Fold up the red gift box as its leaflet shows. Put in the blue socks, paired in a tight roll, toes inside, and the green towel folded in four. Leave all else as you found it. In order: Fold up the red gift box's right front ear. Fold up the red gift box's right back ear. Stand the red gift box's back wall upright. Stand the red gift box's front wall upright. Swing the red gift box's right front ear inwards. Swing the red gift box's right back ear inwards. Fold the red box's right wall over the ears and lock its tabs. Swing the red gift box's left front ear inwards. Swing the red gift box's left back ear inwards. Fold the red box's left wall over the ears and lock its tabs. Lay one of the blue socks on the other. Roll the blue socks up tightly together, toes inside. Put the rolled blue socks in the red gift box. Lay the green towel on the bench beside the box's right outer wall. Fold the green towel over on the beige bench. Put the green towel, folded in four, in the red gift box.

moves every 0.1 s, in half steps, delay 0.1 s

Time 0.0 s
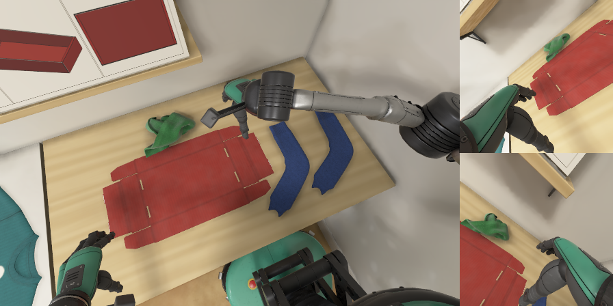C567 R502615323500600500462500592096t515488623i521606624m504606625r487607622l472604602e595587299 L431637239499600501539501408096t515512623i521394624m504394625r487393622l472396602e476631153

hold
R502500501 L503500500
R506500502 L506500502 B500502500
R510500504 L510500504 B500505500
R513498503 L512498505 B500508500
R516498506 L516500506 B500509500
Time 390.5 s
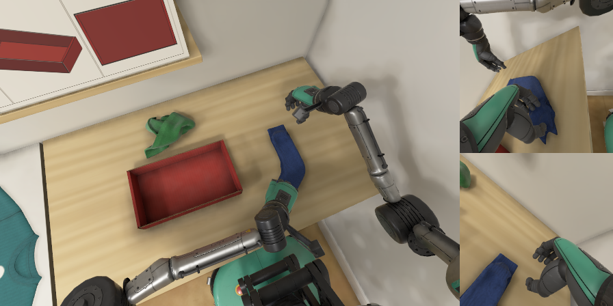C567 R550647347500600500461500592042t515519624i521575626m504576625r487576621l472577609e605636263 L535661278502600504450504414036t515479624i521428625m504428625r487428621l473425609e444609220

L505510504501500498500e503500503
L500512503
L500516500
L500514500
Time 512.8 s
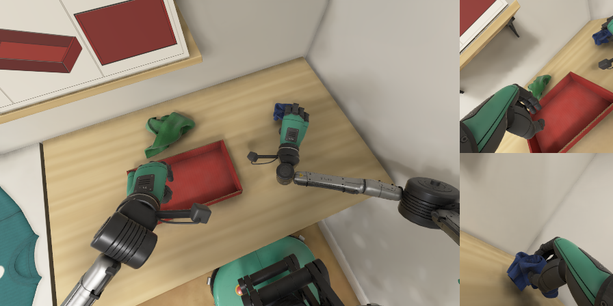C567 R546654350518557580512418555018t516531624i521564625m504563625r487558622l472560609e614627272 L461624280498600508519509402018t515470624i521437625m504437625r487436622l472434609e423587179

R508506528
R507504522
R504502514
R502502507
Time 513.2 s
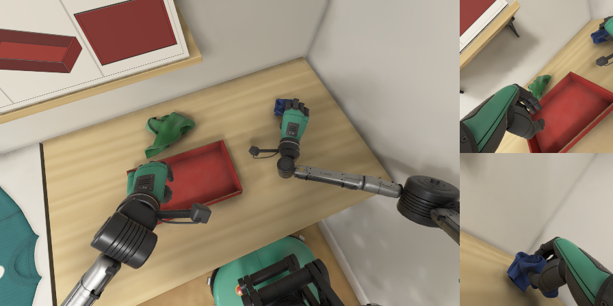C567 R547655355517556581512417555018t516531624i521564625m504563625r487558622l472560609e613627273 L461624280498600508519508402018t515470624i521437625m504437625r487436622l472434609e423587179

hold
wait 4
Lt501500500i500499500
Lt517492499i500489502m500493502r500498500
Lt540476491i502460498m500475506r499483503l498494500
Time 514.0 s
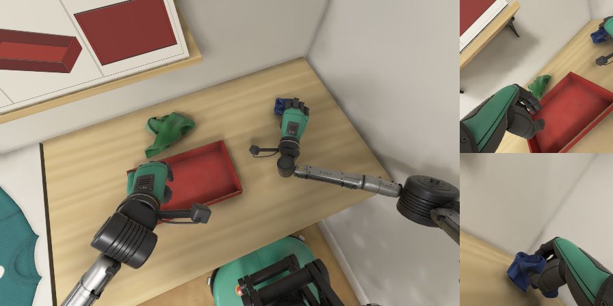C567 R547655356517556581512417555018t516531624i521564625m504563625r487558622l472560609e613627273 L461624280498600508519508402019t516470624i521436625m504436625r487436622l472434609e423587179

Lt548458476i504439485m500435495r497454499l494481499
Lt532447461i505440475m500425480r496439489l490462490
Lt504449458m501447478r497446479l489455480
Lt494468471m501478485r498463476l492465479
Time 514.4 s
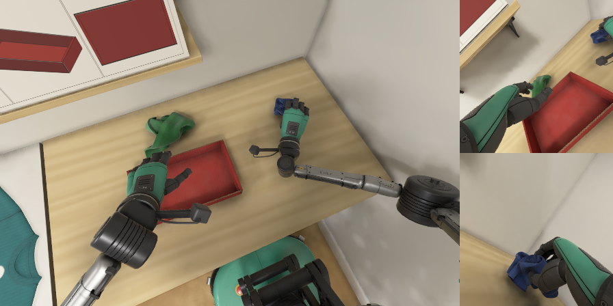C567 R547655356517556581512417555018t516531624i521564625m504563625r487558622l472560609e613627273 L461624280498600508519508402040t569421595i526369609m504364618r484381618l464405605e423587179

Li500494493m500492492r499483485l498482487
Lt493494497i500495494m500493492r500493493l501493493
L504500501t493497500r500500499
R500498500500494500500 L515502508497506500500t494498502r500501500l501500499
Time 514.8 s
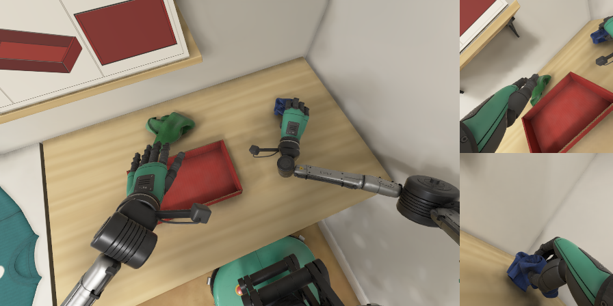C567 R547655356517556581512417555018t516531624i521564625m504563625r487558622l472560609e613627273 L461624280498600508519509402029t560397574i526358598m504349604r483358601l460378587e423587179

R500498500500488500500 L528506517496514502500t499500501i500499499l500501501
R500496500500482500500 L540510527494520500500t500499500r500496495l499498497
R500496500500478500500 L550514533492524501500l499497496
R500496500500476500500 L556516536490526499500
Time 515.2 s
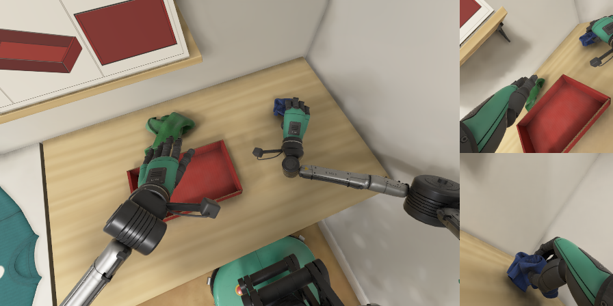C567 R547655355510556582507417556018t516531624i521564625m504563625r487558622l472560609e616625273 L467625284499600505509505401030t557397575i526357597m504347602r483360603l461380589e423590184

R500498500500474500500e539476505 L556516536492528501500e516516564
R502498501500474500500 L555518535492528501500t499500500
R502498501500474500500 L553518536492526501500
R500500500499476502500 L555520535492526501500
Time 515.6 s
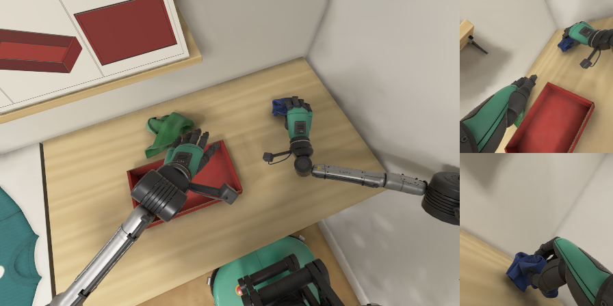C567 R546654356496556583496417556018t516531624i521564625m504563625r487558622l472560609e624621273 L478629291499600498489498401029t556396574i526357597m504347602r483358602l461380588e426594198

R499500502499476502500 L553520536492526501500
R499500502499474502500 L553524536494528500500
R500500500500500500500 L491494492503494500500
hold
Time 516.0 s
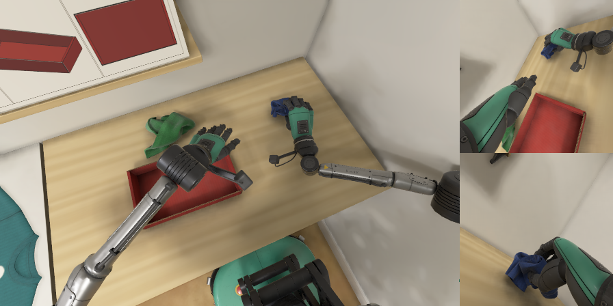C567 R545654355489556582492417556018t516531624i521564625m504563625r487558622l472560609e628619273 L489634298498600493471492404029t556396574i526357597m504347602r483358602l461380588e432597211

hold
R500500500
hold
hold
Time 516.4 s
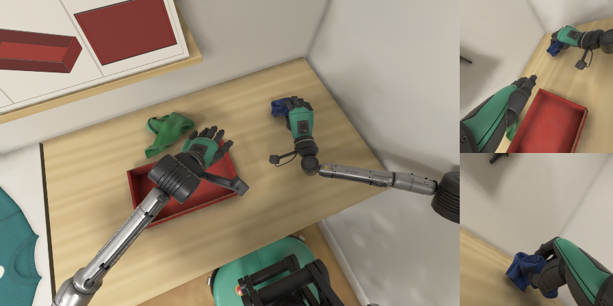C567 R545654355489556582492417556018t516531624i521564625m504563625r487558622l472560609e628619273 L484631295498600495480495402029t556396574i526357597m504347602r483358602l461379588e430596206

hold
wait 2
R495498496 L505504507499506502500
R490496494 L509508514497512500500
R483494493 L517514523497518500500
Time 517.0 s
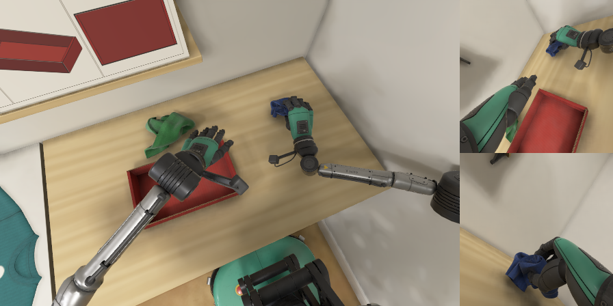C567 R545654355489556582492417556018t516531624i521564625m504563625r487558622l472560609e628619273 L484632296498600494478494403029t556396574i526357597m504347602r483358602l461379588e430597207

R478494492497500500500 L519518527496522502500
R475494489 L522522530496526502500
R475496489 L523522531496526502500
R475498489 L523522531496526502500
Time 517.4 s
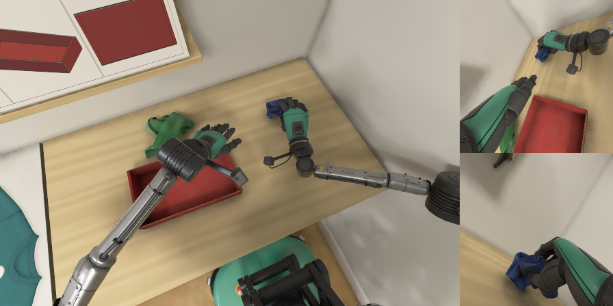C567 R540653353489557581492418557018t516531624i521564625m504563625r487558622l472560609e625620273 L488636301496600492462491408029t556396574i526357597m504347602r483358601l461379588e434598213

R475498489500498500500 L522522530496524502500
R472500489 L521522531497524500500l500501501
R470502489500496500500 L521524531497526500500l500498497
R472504489500496500500 L521524531496526502500
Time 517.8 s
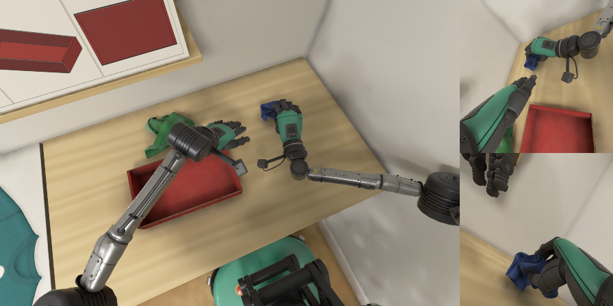C567 R535653351488557581492418557018t516531624i521564625m504563625r487558622l472560609e622622273 L493640308493599489447487416029t556396574i526357597m504347602r483358601l461380589e439600221

R480506493500496500500 L521524531497526503500
R487506499500496500500 L521524534499524502500
R493508508 L521524534499524502500
R494508516500498500500 L519526533499526502500
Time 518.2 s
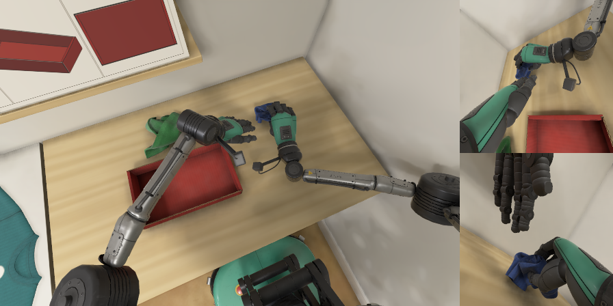C567 R531655350486557581490418557018t516531624i521564625m504563625r487558622l472560609e619623273 L496646314490599488433485428029t556396574i526357597m504347602r483358601l461379588e446601228

R493512520500498500500e486496509 L518526531500526503500l499498497
R491510519500498500500 L514522526500520503500
R494508516 L510514519499512502500
L505506510500506500500
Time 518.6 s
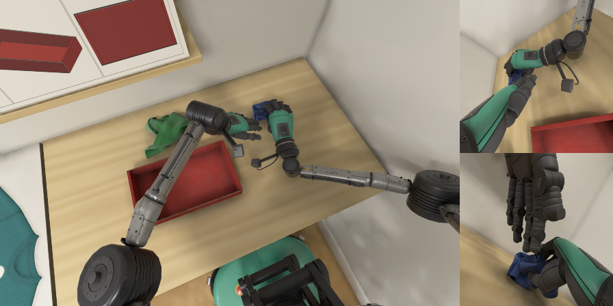C567 R529657354485558580489418557018t516531624i521564625m504563625r487558622l472560609e617623275 L500651320486598489422482440029t556396574i526357597m504347602r483358601l461380588e454601235

hold
hold
hold
hold
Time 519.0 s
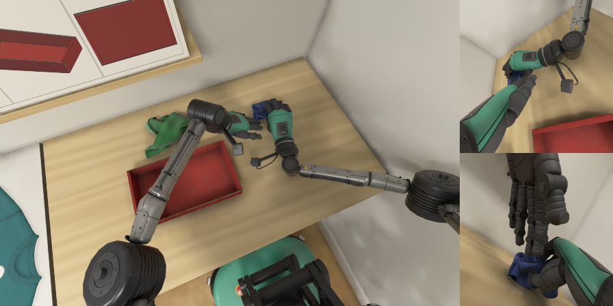C567 R529657355485558580489418557018t516531624i521564625m504563625r487558622l472560609e616623275 L500651321486598489421483441029t556396574i526357597m504347602r483358601l461380588e456601237

L496506505
L491512511500502500500
L487518515
L486520519500502500500
L486522519500502500500
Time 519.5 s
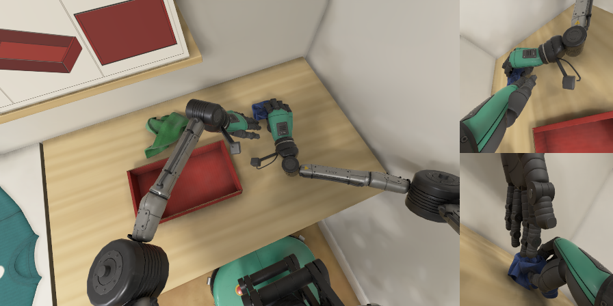C567 R529657355485558580489418557018t516531624i521564625m504563625r487558622l472560609e616623275 L498653323486598489421483442029t556396574i526357597m504347602r483358601l461380588e458601238

L489520519
L489518519502502501500r500501500
L491516519502504501500r499497496
L494514519
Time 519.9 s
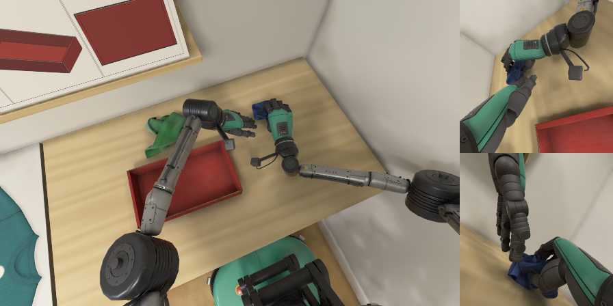C567 R529657355485558580489418557018t516531624i521564625m504563625r487558622l472560609e616623275 L496658327486598489420483443029t556396574i526357597m504347602r483359602l461380588e462601240

L497512519
L507510519
L516508522r500497496
L523506523
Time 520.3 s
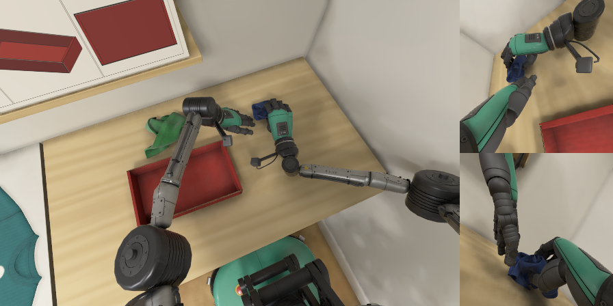C567 R529657355485558580489418557018t516531624i521564625m504563625r487558622l472560609e616623275 L495661331486598490419482444029t556396574i526357597m504347602r482358601l461379588e468601243

L524508524
L521514518
L515518513
L508518507
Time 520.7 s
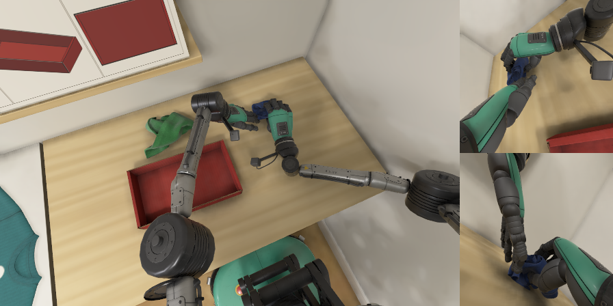C567 R529657355485558580489418557018t516531624i521564625m504563625r487558622l472560609e616623275 L500663335486598489419482444029t556396574i526357597m504347602r483358601l460379588e478598248

L505514504
L502508501
hold
Ll500501501
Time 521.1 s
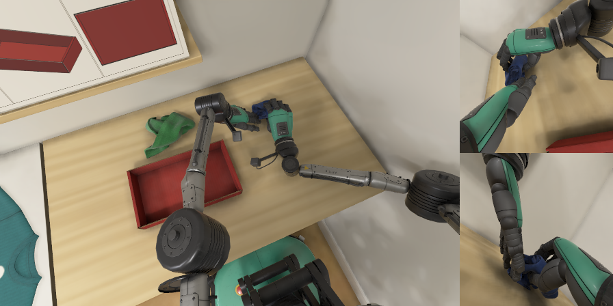C567 R529657355485558580489418557018t516531624i521564625m504563625r487558622l472560609e616623275 L501666337486598490419483444030t556396574i526357597m504347602r483358601l460379588e484597249

Ll500498497
hold
L500502500m500500501
L500504500e509490505
L501506498e509490505
